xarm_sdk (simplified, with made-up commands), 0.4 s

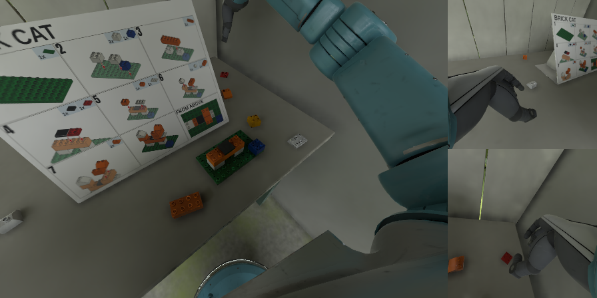R 815 -289 140, 10 19 -98, 89 -45 0, 27, tips 16 18 107, 16 76 107, 6 44 74. L 379 414 93, 6 -70 -71, -100 -9 0, 34, tips 15 -13 124, 15 -80 125, 6 -44 74. Base. Camera 264 -31 339, 53 -25 -81, -43 -90 0
right.set_servo_cartesian([814.7, -288.7, 140.2, -180.0, -12.4, 63.0])
right.set_gripper_position(241)
right.move_thumb(15.9, 17.6, 106.9)
right.move_index(16.2, 76.1, 107.3)
right.move_middle(6.3, 43.7, 74.2)
left.set_servo_cartesian([378.7, 414.1, 93.4, 179.6, -44.5, -84.7])
left.set_gripper_position(303)
left.move_thumb(15.2, -12.8, 124.2)
left.move_index(15.3, -80.4, 125.2)
left.move_middle(6.3, -43.8, 73.8)
base.move(0.0, 0.0, 0.0)

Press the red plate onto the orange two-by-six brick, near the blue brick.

right.set_servo_cartesian([825.8, -299.1, 54.0, -179.8, -12.8, 57.4])
right.set_gripper_position(243)
right.move_index(15.4, 76.7, 108.1)
right.move_middle(6.3, 43.1, 74.2)
left.set_servo_cartesian([378.7, 414.1, 93.3, 179.6, -44.5, -84.7])
left.set_gripper_position(299)
left.move_thumb(15.6, -12.7, 124.2)
left.move_index(15.4, -79.8, 125.2)
